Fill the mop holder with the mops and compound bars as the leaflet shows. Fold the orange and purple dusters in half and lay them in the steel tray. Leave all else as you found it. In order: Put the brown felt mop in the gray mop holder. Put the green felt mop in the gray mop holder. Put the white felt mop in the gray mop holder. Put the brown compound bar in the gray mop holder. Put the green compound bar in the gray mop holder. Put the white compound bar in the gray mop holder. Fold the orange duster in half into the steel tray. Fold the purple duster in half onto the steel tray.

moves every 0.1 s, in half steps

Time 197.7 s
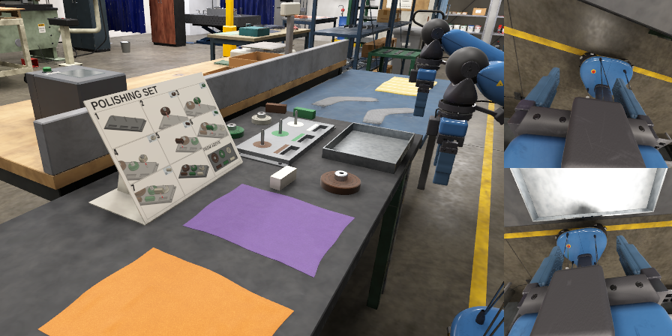C524 R629580551500600500540500592094e703545532 L604588451500600500541500591094e678549429

R500500500500500500470
R499500498501500502500
R501500497502500506500
R502502484
R504506462499504503500
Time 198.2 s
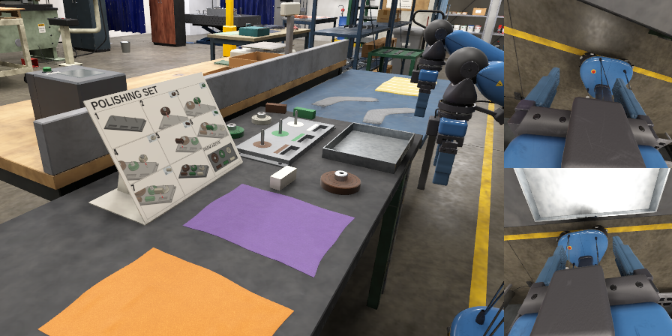C524 R629580548497600501541500591074e705545531 L604588451500600500541500591094e678549429

R508510438499506498500
R510512420500506496500
R511514410500506496500
R513516406499508498500
R512516411499508498500
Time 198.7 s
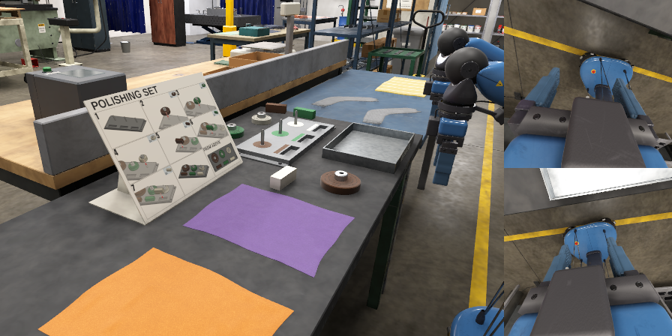C524 R632584525500600501547499588064e709547525 L604588451500600500541500591094e678549429

R510512420497506499500
R508510438498504501500
R505506459
R502504477499502498500
R502502492
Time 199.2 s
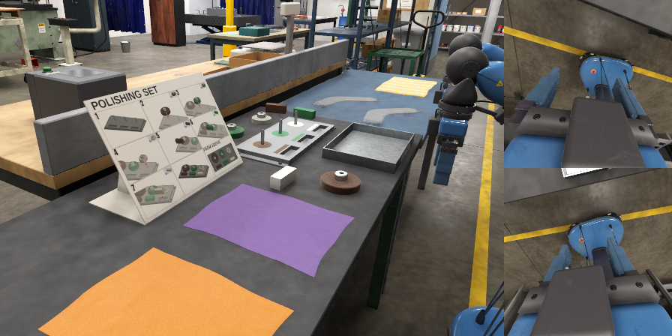C524 R633586512500600500550499587064e710547522 L604588451500600500541500591094e678549429

hold
hold
hold
B501500501
B505498505
B509496510
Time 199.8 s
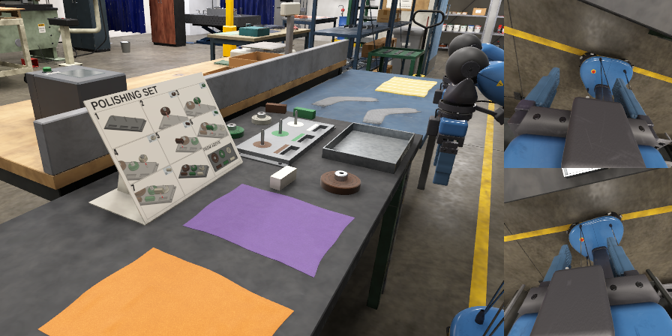C524 R633586512500600500549500587064e709547523 L603587451500600500540500592094e678549429

B514494515
B518493519
B522492523
B526491527
B529489531
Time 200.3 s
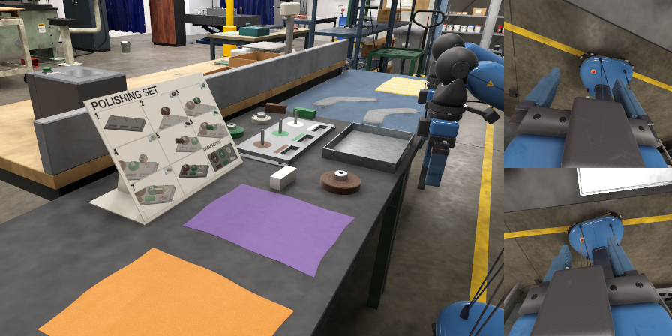C524 R621586513500600500542500591064e696547529 L597588449500600500533500595094e672549433

B532488534
B534487536
B536487538
B537487540
B538486541
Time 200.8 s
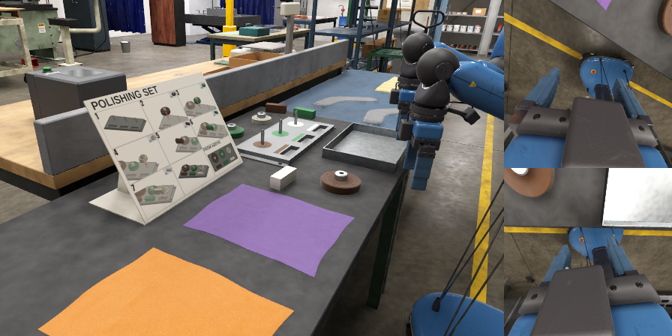C524 R600586511500600500529500596064e673547538 L585588445500600500519500598094e663549440

B538486540
B538487540
B537487539
B535487537
B533488535
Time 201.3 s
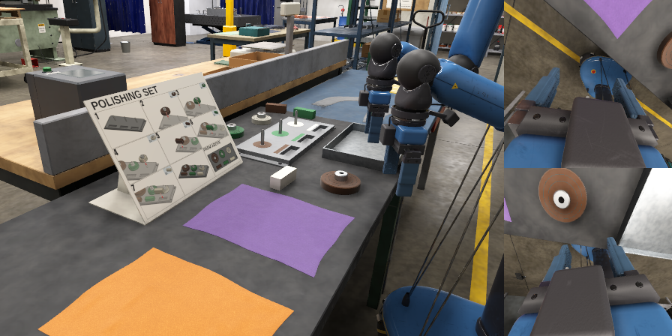C524 R579586505500600500514500599064e646547543 L574588438500600500504500600094e651549445

B531489533
B527489529
B523491525
B520493522
B516494517
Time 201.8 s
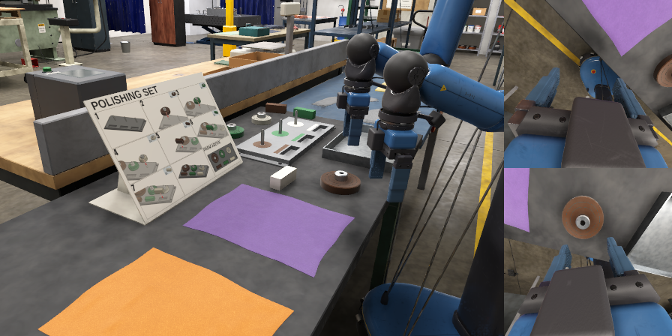C524 R564587500501600500503500600064e627547544 L567588432500600500493500600094e643549447

B511495512
B507497507
hold
hold
hold
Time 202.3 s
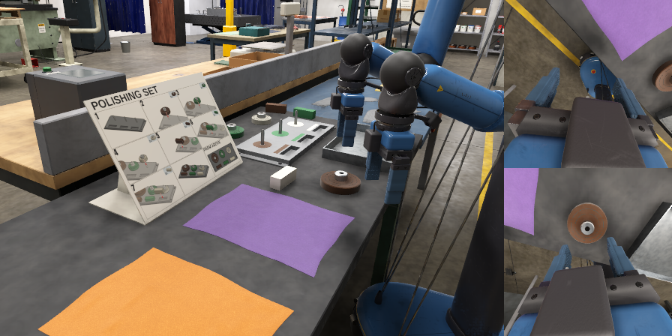C524 R561586498500600500501500600064e623547544 L565588431500600500491500600094e641549447

R502504499 L502504499
R500518500e500518500 L500518500e500518500
R498536501e500536500 L498536501e500536500
R498546501e500544500 L498546501e500544500
R500550500e501542502 L500550500e503542501
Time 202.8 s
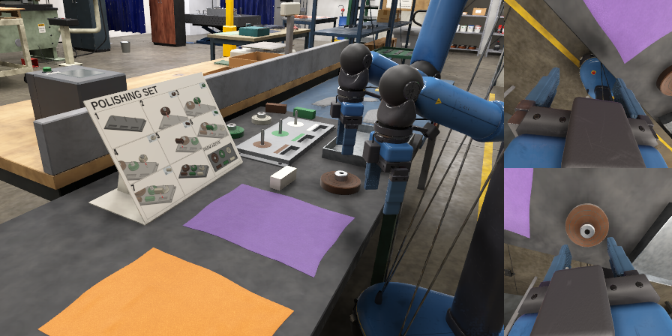C524 R561594498500600500501500600064e623553545 L565595431500600500491500600094e641555448

R502544499e500540500 L502544499e503540501
R502536499e500540500 L502536499e500540500
R500526500e497540499 L500526500e497540499
R500514500e497524499 L500512500e497526499
hold
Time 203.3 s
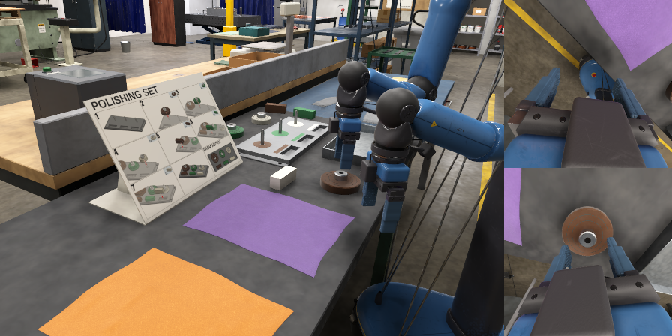C524 R561603498500600500501500600064e623563544 L565604431500600500491500600094e641565447

hold
R501500502
hold
R500502500
R502512499
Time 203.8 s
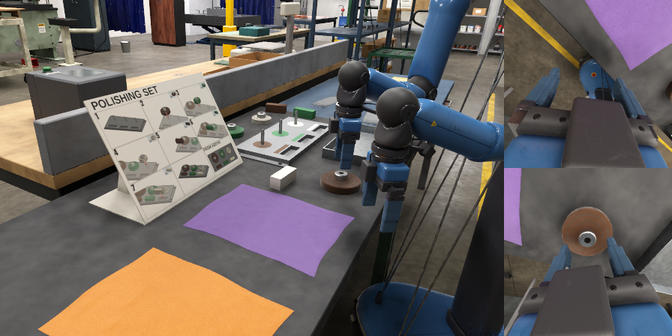C524 R561603498500600500501500600064e623563544 L565604431500600500491500600094e641565447

R503524498
R502536499
R503542501500498500460
R501536502498498501460
R500526500498500501460
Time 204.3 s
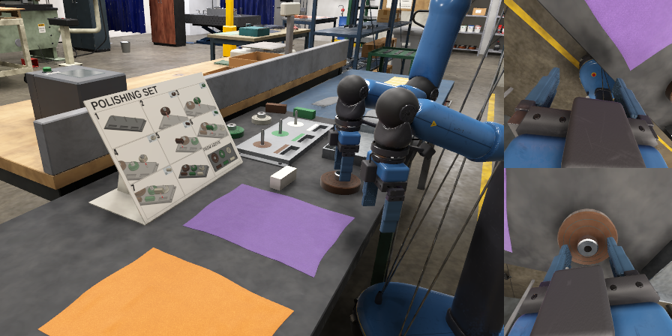C524 R562612498500600500500500600062e625564546 L565604431500600500491500600094e641565447

R500514500500500500460
R500504500500500500460
R500500500500500500464
hold
hold
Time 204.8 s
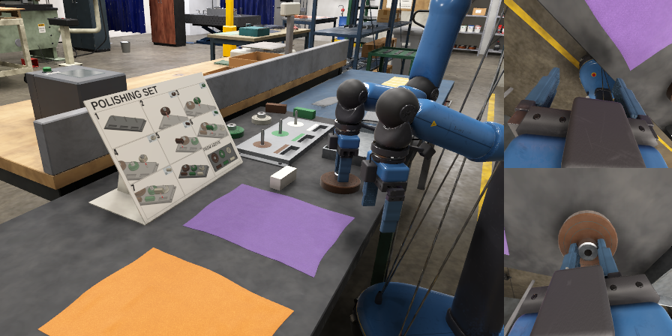C524 R562614498500600500500500600033e625564546 L565604431500600500491500600094e641565447

R500484500
R497470502
R483460518
R468458539
R451460557
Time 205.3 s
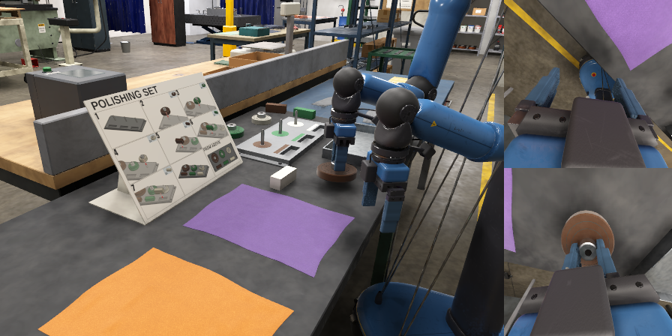C524 R558606502500600500500500600030e623563546 L565604430500600500491500600094e641565447

R439464572
R434468578501500502500
R432472579
R433474581500500504500 L500500500
R433474581
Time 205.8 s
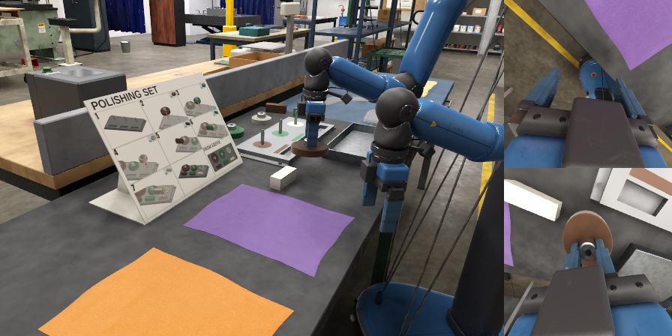C524 R540597524499600499500501600028e614561548 L565604431500600500491500600094e641565447

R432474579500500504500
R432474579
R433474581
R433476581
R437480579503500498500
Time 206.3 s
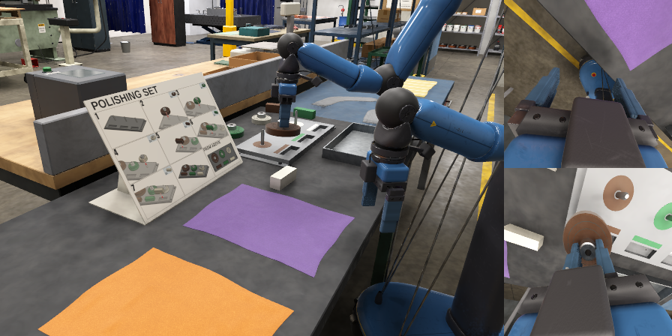C524 R522591546498600499500501600027e599556553 L565604431500600500491500600094e641565447

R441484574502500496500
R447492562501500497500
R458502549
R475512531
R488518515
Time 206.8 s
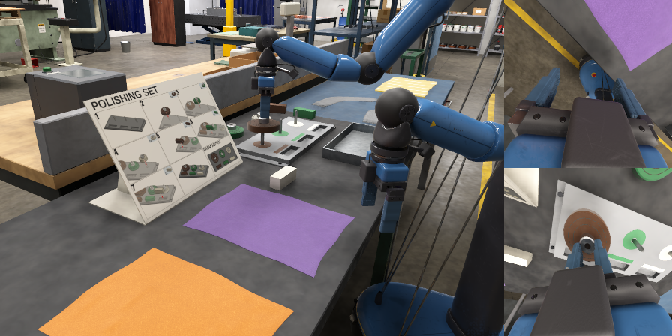C524 R509590562500600500500500600014e587549559 L565604431500600500491500600094e641565448

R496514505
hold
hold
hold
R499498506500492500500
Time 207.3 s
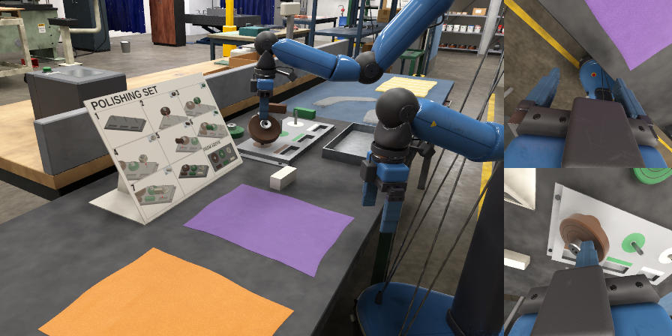C524 R508592563500600500500500600000e587549559 L565604431500600500491500600094e641565447

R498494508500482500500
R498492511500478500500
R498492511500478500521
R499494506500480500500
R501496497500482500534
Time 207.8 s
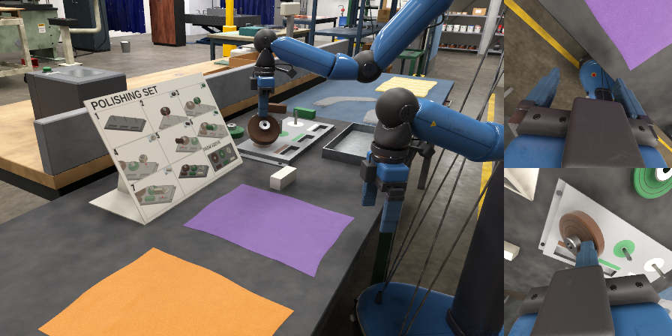C524 R508591565500600500481500598000e586548560 L565604431500600500491500600094e641565447

R503498491500486500500
R505500485502488499538
R505502485504494500500
R505502485508498502521
R506506484513500506500
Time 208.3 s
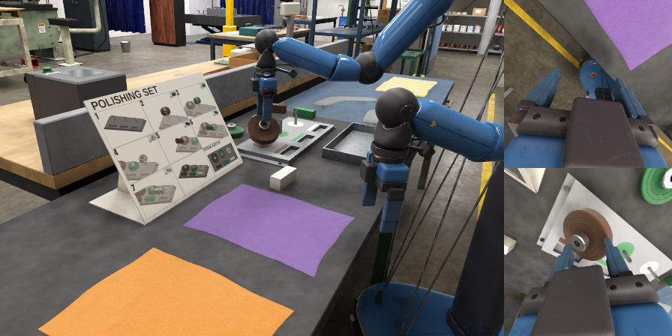C524 R509591562499600503473497596059e587549558 L565604431500600500491500600094e641565447

R505508485519500507509
R505510485526500507500
R503512486529500508500
R502516489531500508500
R503516493534500509500
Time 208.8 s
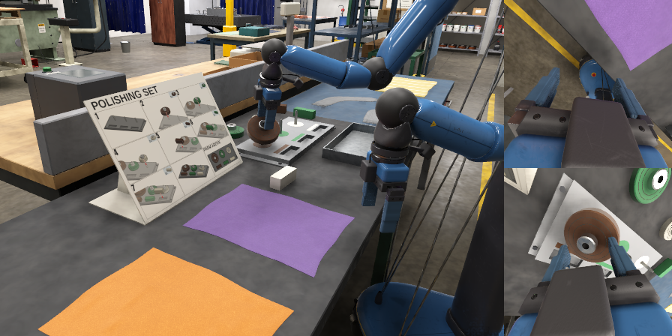C524 R510594558493596527474472592068e592552551 L565604431500600500491500600094e641565447

R502514499534500512500
R499514503533500510503
R500510504530500509500
R499506503524500508500
R499504503512500504500
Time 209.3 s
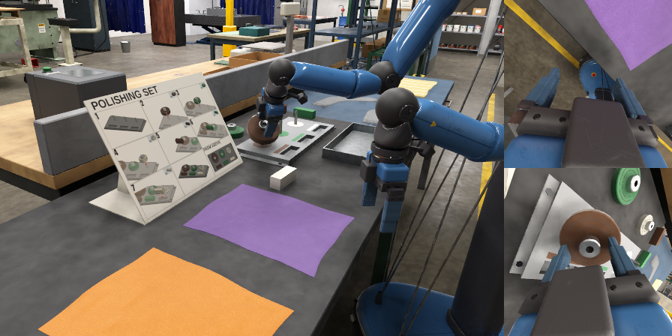C524 R510597558485583554477444580068e596554546 L565604431500600500491500600094e641565447

R498502501504500502500
R500500500
hold
hold
hold
R498502504501502494485
